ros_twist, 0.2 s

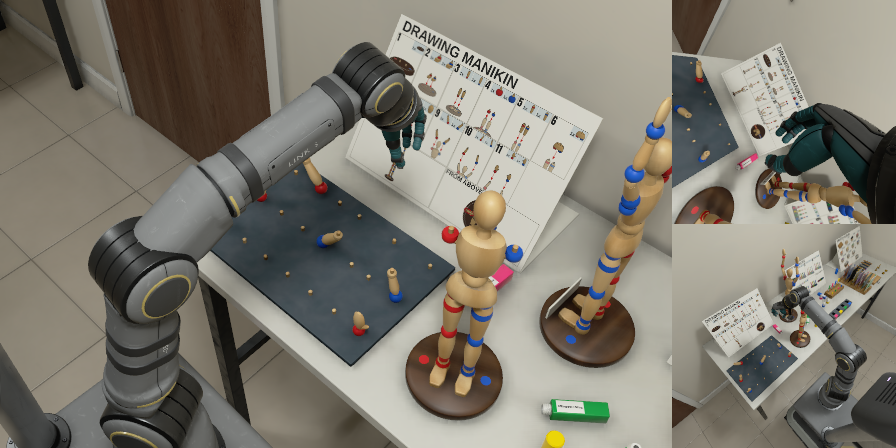R 499 -19 1162, 4 -15 -99, 93 35 -2, 28, tips 13 20 104, 20 61 105, 5 60 105. Base. Camera -96 -493 1885, 46 47 -76, 71 -70 -1

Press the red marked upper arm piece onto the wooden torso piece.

twist: {linear: {x: 0.038, y: 0.206, z: -0.126}, angular: {x: -0.24, y: -0.08, z: -0.05}}
gripper: {position: 0.032}
thumb: {thumb_x: 0.000, thumb_y: 0.000, thumb_z: 0.000}
index: {index_x: 0.000, index_y: 0.000, index_z: 0.000}
middle: {middle_x: 0.000, middle_y: 0.000, middle_z: 0.000}
cmd_vel: {linear: {x: 0.000, y: 0.000}, angular: {z: 0.00}}
